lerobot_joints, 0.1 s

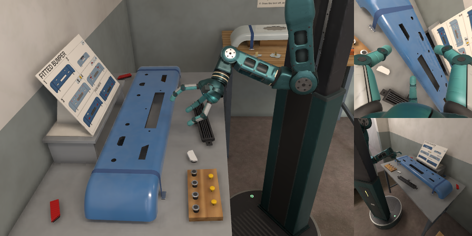R joints 48 -21 132 47 -92 38, 377 -137 244, 73 -34 -59, -19 -93 30, 103, tips 0 -60 152, 52 30 153, -52 30 153. Torso joints 837. Base. Camera 859 665 845, -40 -72 -56, -85 52 -6
{"j1.pos": 47.7, "j2.pos": -20.6, "j3.pos": 131.9, "j4.pos": 47.4, "j5.pos": -92.2, "j6.pos": 37.6, "grip.pos": 70, "thumb_x.pos": 0.0, "thumb_y.pos": -60.0, "thumb_z.pos": 152.1, "index_x.pos": 51.7, "index_y.pos": 29.8, "index_z.pos": 152.6, "middle_x.pos": -51.7, "middle_y.pos": 29.8, "middle_z.pos": 152.6, "t1.pos": 836.6, "forward.pos": 0.0, "left.pos": 0.0, "turn_left.pos": 0.0}

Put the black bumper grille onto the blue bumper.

{"j1.pos": 47.8, "j2.pos": -20.5, "j3.pos": 131.9, "j4.pos": 47.5, "j5.pos": -92.3, "j6.pos": 37.7, "grip.pos": 70, "thumb_x.pos": 0.0, "thumb_y.pos": -60.1, "thumb_z.pos": 152.1, "index_x.pos": 52.0, "index_y.pos": 30.0, "index_z.pos": 151.9, "middle_x.pos": -52.0, "middle_y.pos": 30.0, "middle_z.pos": 151.9, "t1.pos": 836.6, "forward.pos": 33.8, "left.pos": -2.1, "turn_left.pos": -7.4}
